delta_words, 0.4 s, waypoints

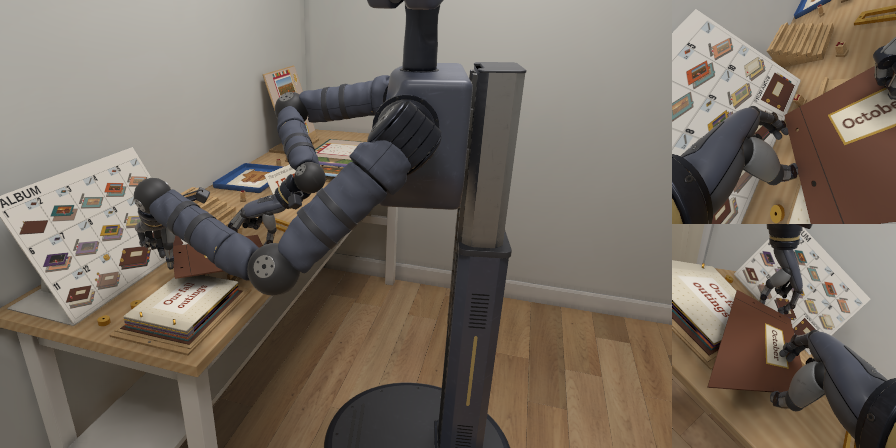R -211 558 1165, -23 97 1, -97 -23 4, 56, tips 10 11 124, 23 82 125, 6 83 125, -10 40 66, -21 39 60. L -398 563 1104, 3 100 3, 44 1 -90, 48, tips 15 -15 125, 23 -78 126, 6 -79 125, -10 -40 66, -21 -39 60. Base. Camera 1436, 0 40 92, 100 1 0

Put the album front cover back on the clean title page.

R left 28 up 2 near 3 ccw 1 close 16t509515499i500500500r500500500l500500499 L right 3 down 1 near 56 ccw 16 tipright 1 open 1t506500500i501500499r500500500l500500500 B500500500
